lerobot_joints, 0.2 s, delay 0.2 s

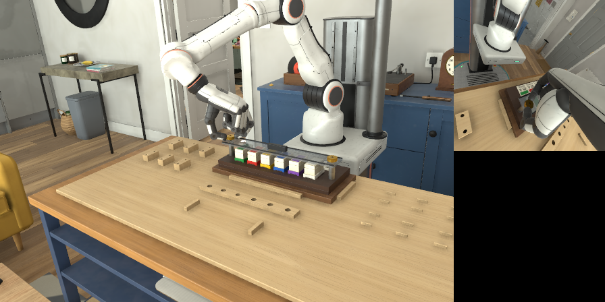R joints 19 23 87 -26 127 167, 501 -92 940, -2 0 -100, -62 79 1, 9, tips 25 44 155, 25 85 156, 9 64 89, -15 61 79, -31 60 72. Torso joints 407. Base. Camera 1372 618 1358, -71 -60 -37, -62 78 -7
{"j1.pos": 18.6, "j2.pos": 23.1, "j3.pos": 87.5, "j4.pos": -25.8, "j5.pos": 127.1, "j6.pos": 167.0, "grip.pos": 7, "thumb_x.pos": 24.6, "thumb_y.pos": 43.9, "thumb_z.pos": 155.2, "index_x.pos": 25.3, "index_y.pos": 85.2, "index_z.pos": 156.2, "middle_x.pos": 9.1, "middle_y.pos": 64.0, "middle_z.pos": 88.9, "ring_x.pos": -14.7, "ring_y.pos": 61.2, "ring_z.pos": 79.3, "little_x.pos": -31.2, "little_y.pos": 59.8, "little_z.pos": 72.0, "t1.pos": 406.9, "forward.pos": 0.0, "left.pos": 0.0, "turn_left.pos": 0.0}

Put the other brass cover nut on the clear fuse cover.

{"j1.pos": 18.7, "j2.pos": 22.2, "j3.pos": 88.1, "j4.pos": -24.9, "j5.pos": 126.2, "j6.pos": 167.2, "grip.pos": 11, "thumb_x.pos": 24.7, "thumb_y.pos": 40.0, "thumb_z.pos": 154.7, "index_x.pos": 25.4, "index_y.pos": 89.4, "index_z.pos": 156.1, "middle_x.pos": 9.1, "middle_y.pos": 64.2, "middle_z.pos": 89.6, "ring_x.pos": -15.1, "ring_y.pos": 61.5, "ring_z.pos": 78.9, "little_x.pos": -31.2, "little_y.pos": 59.8, "little_z.pos": 73.0, "t1.pos": 407.0, "forward.pos": 0.0, "left.pos": 0.0, "turn_left.pos": 0.0}
